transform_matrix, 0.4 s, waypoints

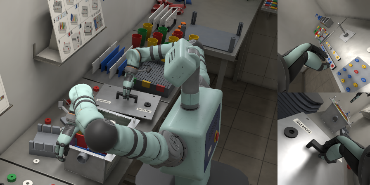R 424 -401 56, 0 0 -100, -2 100 0, 0, tips 12 32 104, 20 46 105, 6 44 103. L 371 328 252, 0 1 -100, 3 -100 -1, 15, tips 12 -26 104, 20 -53 105, 5 -53 105. Base. Camera -190 1382 1256, 25 -81 -53, -93 -36 11
right matrix: -1.000 -0.016 0.001 0.424 -0.016 1.000 0.004 -0.401 -0.001 0.004 -1.000 0.056; gripper: 0.000; thumb: 0.012 0.032 0.104; index: 0.020 0.046 0.105; middle: 0.006 0.044 0.103
left matrix: 0.999 0.034 0.001 0.371 0.034 -0.999 0.009 0.328 0.001 -0.009 -1.000 0.252; gripper: 0.015; thumb: 0.012 -0.026 0.104; index: 0.020 -0.053 0.105; middle: 0.005 -0.053 0.105
base: 0.000 0.000 0.000

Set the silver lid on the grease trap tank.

right matrix: -0.896 -0.443 0.001 0.435 -0.443 0.896 0.005 -0.362 -0.003 0.004 -1.000 0.179; thumb: 0.015 0.043 0.100; index: 0.019 0.039 0.103; middle: 0.005 0.041 0.102
left matrix: 0.999 0.034 0.002 0.370 0.033 -0.999 0.007 0.329 0.002 -0.006 -1.000 0.252
